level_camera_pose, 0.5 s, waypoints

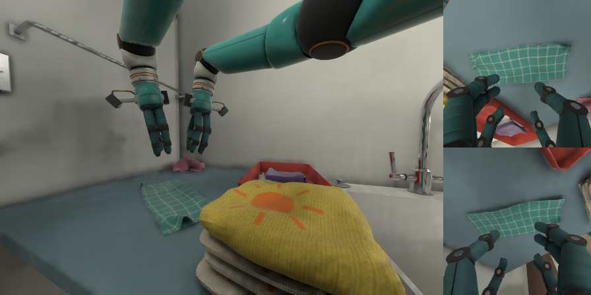R -79 16 409, -18 98 -6, 45 3 -89, 57, tips 0 -38 146, 12 37 147, -12 37 147. L -152 17 369, 16 98 11, -45 -3 89, 58, tips 0 38 145, 12 -37 147, -12 -37 147. Base. Head -3 3. Camera 156, 0 5 100, 100 0 0
R480504352482598494545503411057t500500500i500500500m500500500 L462504342516598511455497589058t500500500i500500500m500500500 B500500500 E500500

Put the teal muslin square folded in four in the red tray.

R480504352482598494544503410058 B516470554 E501501
